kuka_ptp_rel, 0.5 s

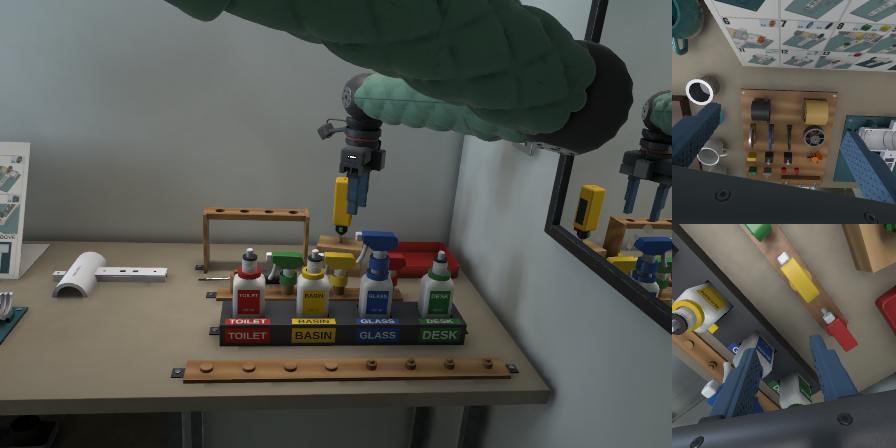R joints 58 56 -69 89 73 -83 -43, 805 -451 1029, -1 0 -100, 96 -28 -1, 46. L joints 35 66 -37 99 71 -94 22, 718 569 1106, 0 0 -100, 0 -100 0, 110. Torso joints 931. Base. Camera -257 -467 1383, 93 5 -35, 8 -99 7

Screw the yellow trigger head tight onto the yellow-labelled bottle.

R: PTP_REL {A1 -0.91, A2 -6.47, A3 -3.21, A4 -9.37, A5 -2.17, A6 5.50, A7 -22.67}
L: PTP_REL {A1 -0.11, A2 0.21, A3 0.10, A4 0.31, A5 0.11, A6 0.04, A7 0.14}
SET_base({forward 0.0, left 0.0, turn_left -0.04})
